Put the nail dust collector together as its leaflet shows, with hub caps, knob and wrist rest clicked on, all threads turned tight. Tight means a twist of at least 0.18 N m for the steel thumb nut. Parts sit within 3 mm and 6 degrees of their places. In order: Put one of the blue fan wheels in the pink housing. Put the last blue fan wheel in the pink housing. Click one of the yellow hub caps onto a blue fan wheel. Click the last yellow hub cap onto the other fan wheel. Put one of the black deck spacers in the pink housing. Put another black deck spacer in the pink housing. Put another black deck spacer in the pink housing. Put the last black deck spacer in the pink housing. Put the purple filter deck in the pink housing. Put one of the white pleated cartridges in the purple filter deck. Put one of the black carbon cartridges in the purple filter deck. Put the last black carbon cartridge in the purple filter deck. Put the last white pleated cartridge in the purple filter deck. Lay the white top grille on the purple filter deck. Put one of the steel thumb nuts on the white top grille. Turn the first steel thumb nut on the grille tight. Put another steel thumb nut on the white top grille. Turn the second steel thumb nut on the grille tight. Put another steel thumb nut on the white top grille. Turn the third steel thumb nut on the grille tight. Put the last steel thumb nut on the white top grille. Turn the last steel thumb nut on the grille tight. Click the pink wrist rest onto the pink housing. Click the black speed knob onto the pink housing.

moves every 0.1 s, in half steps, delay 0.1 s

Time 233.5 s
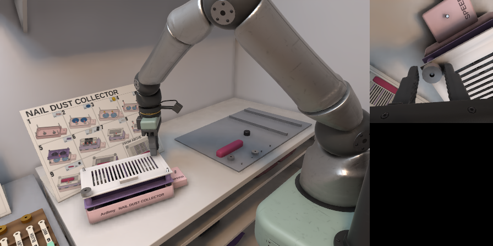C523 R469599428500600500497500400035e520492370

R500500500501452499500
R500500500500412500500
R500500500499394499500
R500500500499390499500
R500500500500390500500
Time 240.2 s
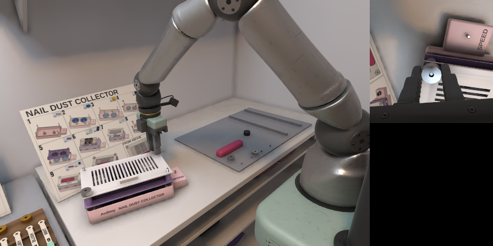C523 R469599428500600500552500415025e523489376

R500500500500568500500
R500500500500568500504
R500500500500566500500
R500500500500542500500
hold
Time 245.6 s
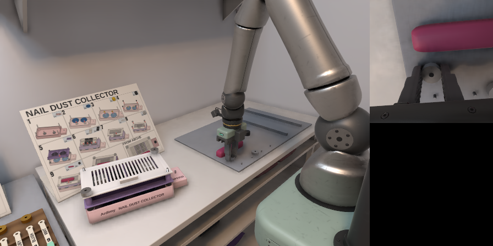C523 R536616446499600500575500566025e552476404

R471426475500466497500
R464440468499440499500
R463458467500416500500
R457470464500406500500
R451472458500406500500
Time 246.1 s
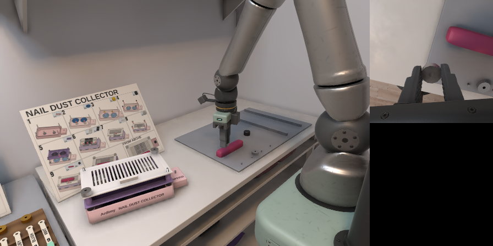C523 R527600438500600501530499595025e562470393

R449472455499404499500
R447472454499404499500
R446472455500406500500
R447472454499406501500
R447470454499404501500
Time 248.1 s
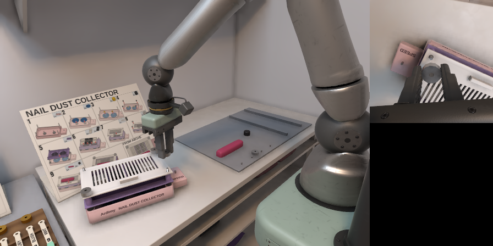C523 R482586400500600500442500418025e553472389

R501518501
R501534501
R500540500
R500538500
R501528501
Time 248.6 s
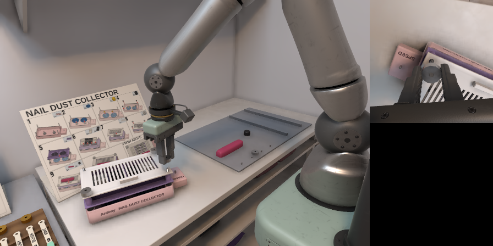C523 R482593400500600500442500419025e548474391

R500516500
R500510500
R500508500
R500508500
R500508500
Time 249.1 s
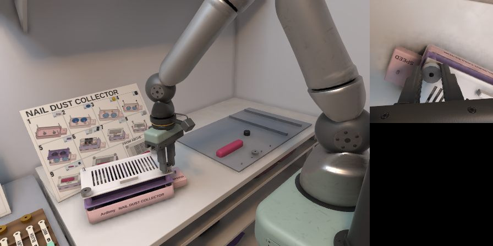C523 R482597400500600500442500419025e546475391

R500506500
hold
hold
R501502501500546500500
R501502501501594499500
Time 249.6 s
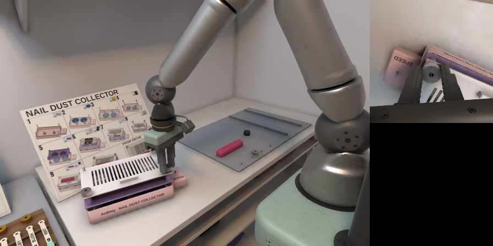C523 R482598400500600500438500421025e546475391

R501502501500610500500
R501502501500612500500
R501502501499610499500e492502472
R501502501499610499500
R501502501501612499500
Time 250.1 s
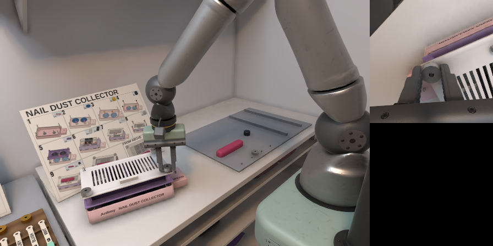C523 R482598400499600499401500513025e544475384

R501502501501612499500
R501502501499612499500
R503502500499610499500
R503502500499610499500
R503502500499610499500e491504470
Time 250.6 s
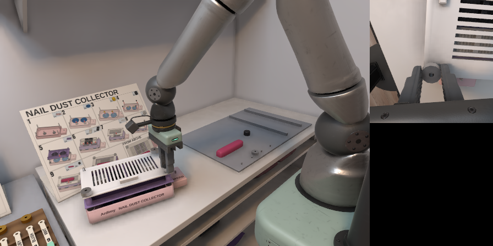C523 R482598400499600500463500593025e543476378

R503502500499610499500
R503502500500610500500
R503502500500610500500
R503502500499610499500
R503502500499610499500
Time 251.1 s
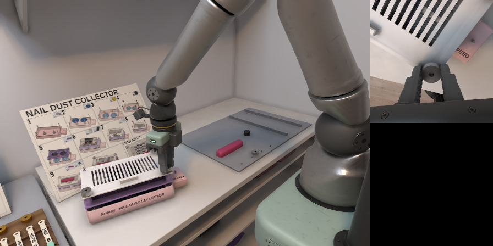C523 R482598400499600500563500578025e541477371

R503502500499610499500e488510464
R503502500500610500500
R503502500500610500500
R503502500500610500500
R503502500500610500500
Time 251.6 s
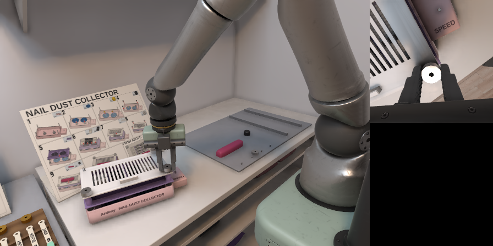C523 R482598400499600500599501483025e538479362

R501502499499610499500
R501502499499612499500e483522453
R501502499500610500500
R501502499500602500500
R500502500500562500500
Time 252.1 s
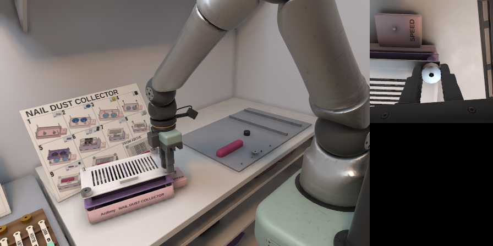C523 R482598400500600500534500406024e535485350

R500502500500520500500
hold
hold
R500502500500500500511
hold
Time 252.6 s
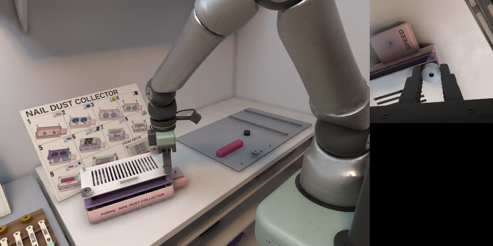C523 R482598400500600500516500401024e534485349

hold
hold
R500500500500474500500
R500500500500430500500
R499500501500400500500
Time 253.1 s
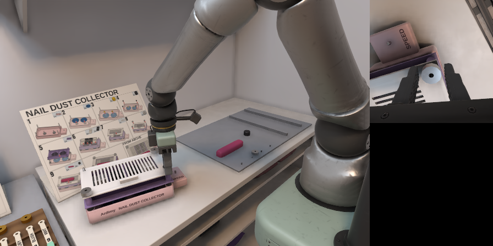C523 R482598400500600500531500405035e535484352

R500500500500390500500
R500500500500390500500e511486534
R500500500500390500500
R500500500501390499500
R501498501500392500500
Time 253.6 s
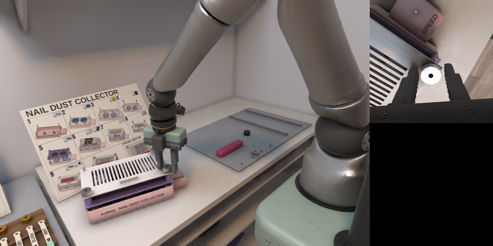C523 R482599400500600500598500480035e538479363

R500500500500392500500
R500500500500390500500
R499500499500390500500
R500500500500390500500
R500500500500390500500e505496523
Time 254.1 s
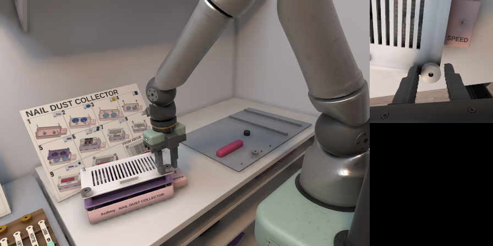C523 R482599400499600500566500575035e541477373

R500500500500392500500
R500500500500392500500
R500500500500390500500
R500500500500390500500
R500500500500390500500
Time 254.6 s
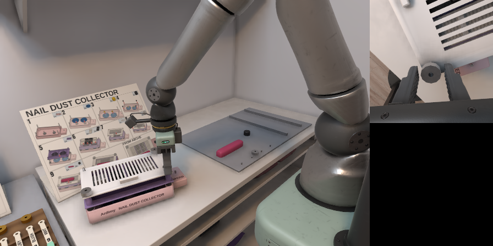C523 R482599400500600500466500594035e543476380

R500500500500392500500
R500500500500392500500e504498516
R500500500500390500500
R500500500500390500500
R500500503500390500500
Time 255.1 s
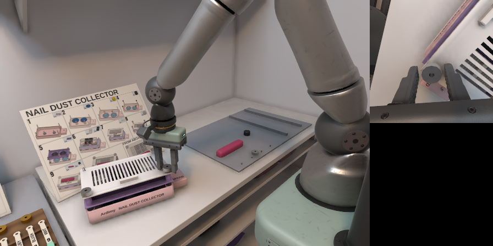C523 R482599400500600499401500517035e544476386

R500500500501390501500
R500500500501392501500
R500500500500392500500
R500500500499416499500
R500500500500460500500
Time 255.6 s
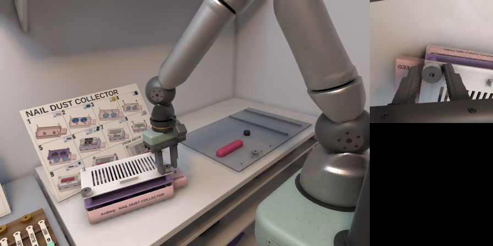C523 R482599400500600500434500425035e545476392

R500500500500490500485
R500500500
hold
hold
R500500500500526500500e499498487
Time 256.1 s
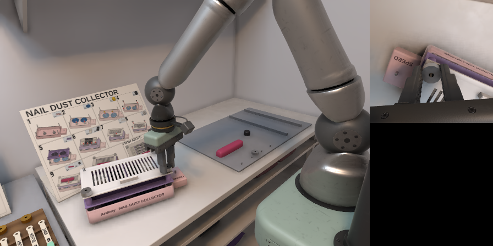C523 R482598400500600500442500418024e545476392

R500500500500572500494
R500500500500600500500
R500500500500608500500
R500500500500610500500
R500500500500610500500
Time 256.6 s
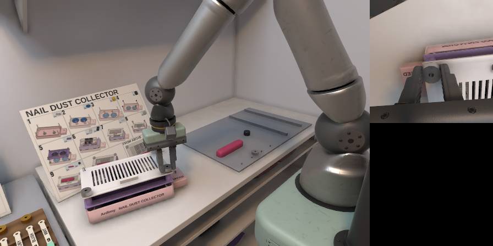C523 R482599400500600500402500482024e544476387

R500500500500610500500e495500472
R500500500500610500500
R500500500500610500500
R500500500500610500500
R500500500500608500500
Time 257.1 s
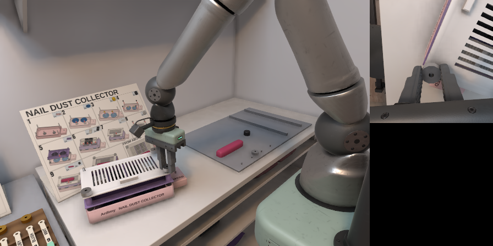C523 R482599400500600499437500577024e543476380

R500500500500610500500
R500500500500610500500e492504469
R500500500500610500500
R500500500500610500500
R500500500500608500500
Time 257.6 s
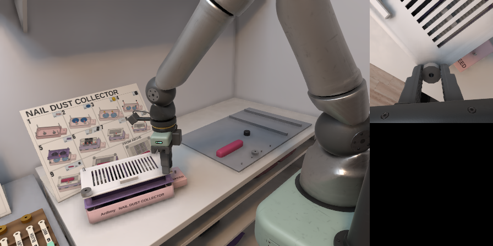C523 R482599400500600500536500593024e541477373

R500500500500608500500
R500500500500610500500
R500500500500610500500e488510464
R500500500500610500500
R500500500500610500500
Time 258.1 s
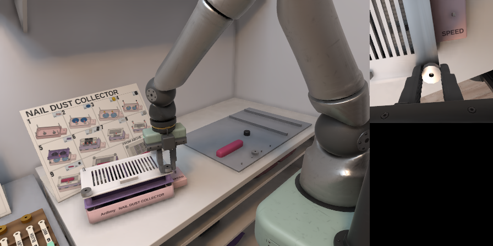C523 R482599400500600500599500514024e538479364

R501500501500610500500
R501500501500610500500
R501500501500610500500e485520456
R500502500500608500500
R500502500500608500500
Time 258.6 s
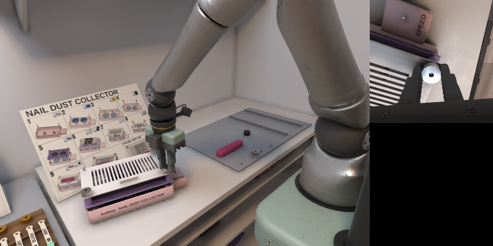C523 R482599400500600500561500421024e535483353

R500500500500584500500
R501500501500540500500
hold
hold
R500500500500500500511
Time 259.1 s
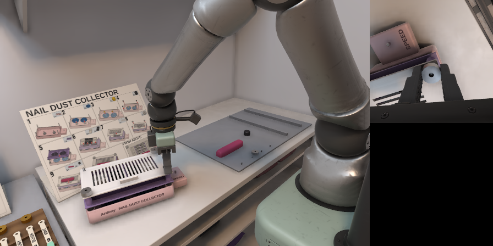C523 R482599400500600500516500401024e534486349

hold
hold
hold
R500500500500492500500
R500500500500452500500
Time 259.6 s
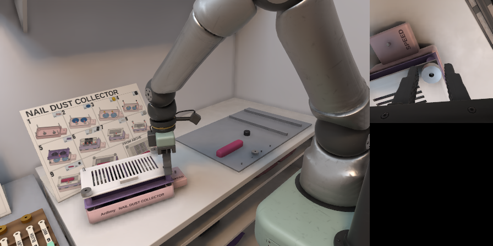C523 R482599400500600500519500402035e534485349

R501498501500410500500
R501498501500394500500e513480537
R500500500500392500500
R499500499500390500500
R500498500500390500500
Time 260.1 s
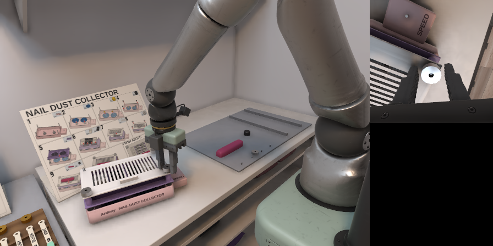C523 R482599400500600500591500460035e537480360

R500498500500390500500
R500500500500390500500
R500500500500392500500
R500500500500392500500e507494524
R500500500500390500500
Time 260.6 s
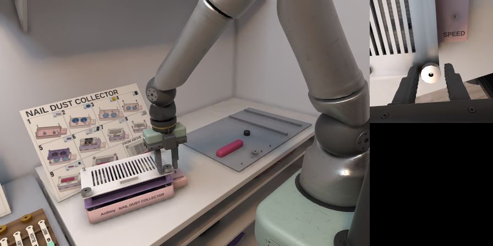C523 R482598400499600500580500560035e540477370

R500500500500390500500
R500500500500390500500
R500500500500390500500
R500500500500392500500
R500500500500392500500
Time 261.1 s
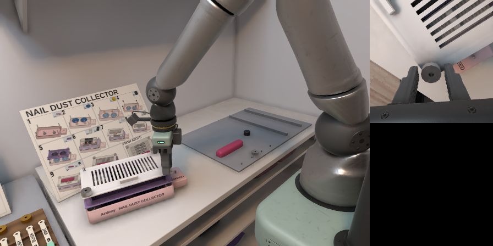C523 R482599400500600500487500599035e542476378

R500500500500390500500
R500500500500390500500e504500516
R500500500500390500500
R499500499500390500500
R500500500500392500500
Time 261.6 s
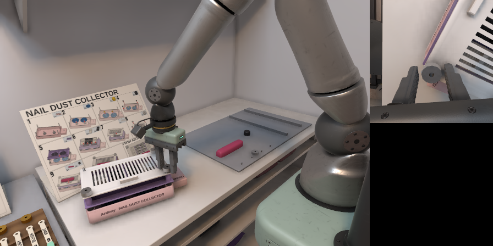C523 R482599400500600499407500537035e543476384

R500500500500392500500
R500500500500390500500
R500500500500390500500
R500500500500390500500
R500500500499398501500e504500516
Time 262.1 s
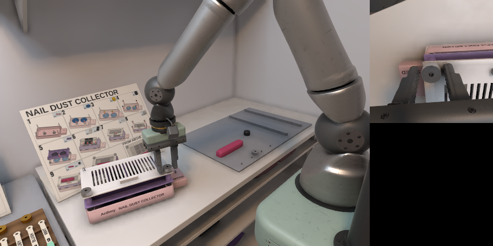C523 R482599400501600500422501438035e545476391

R500500500499438501500
R501500499500480500485
hold
hold
hold
hold
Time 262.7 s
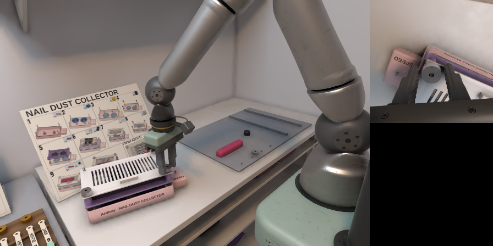C523 R482599400500600500442500419035e545476391

hold
hold
hold
R500500500500508500494
R500500500500546500500
R500500500500588500500
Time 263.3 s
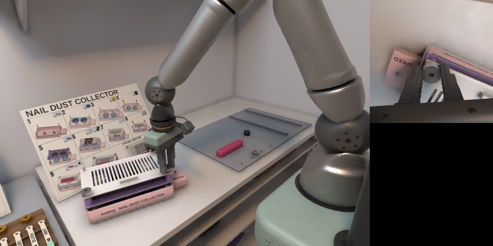C523 R482599400500600500436500423024e545476391

R500500500500608500500
R500500500500610500500
R500500500500608500500
R501500501500610500500
R501500501500610500500
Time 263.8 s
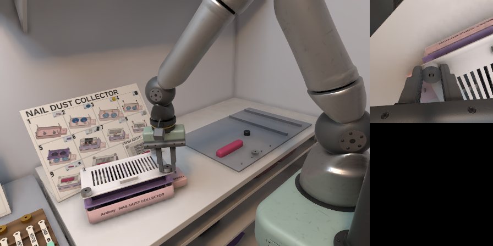C523 R482599400500600500401500514024e544476385

R501500501500610500500e494500470
R501500501500610500500
R501500501500608500500
R501500501500608500500
R501500501500610500500
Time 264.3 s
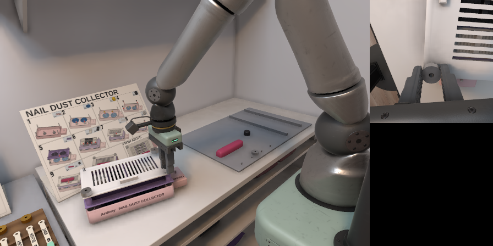C523 R482599400499600500463500593024e542476378

R501500501500610500500
R501500501500610500500
R501500501500610500500e492506469
R500500500500610500500
R500500500500610500500
